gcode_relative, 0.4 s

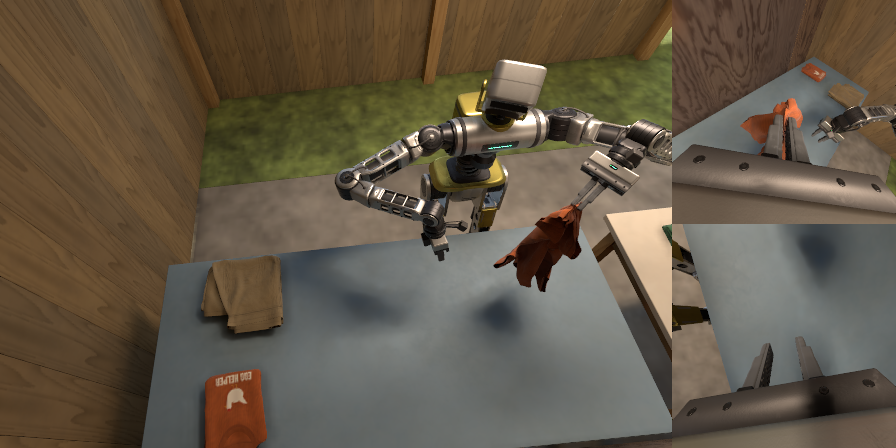R 360 -224 215, 17 21 -96, 98 4 18, 32. L 452 39 585, 47 -71 -53, -83 -55 0, 6. Base. Camera 934 -557 1426, -52 0 -85, 11 99 -6

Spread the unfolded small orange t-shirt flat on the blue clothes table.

T2 G91 G1 X0.0 Y0.0 Z0.0 A0.0 B0.0 C0.0 S6.4
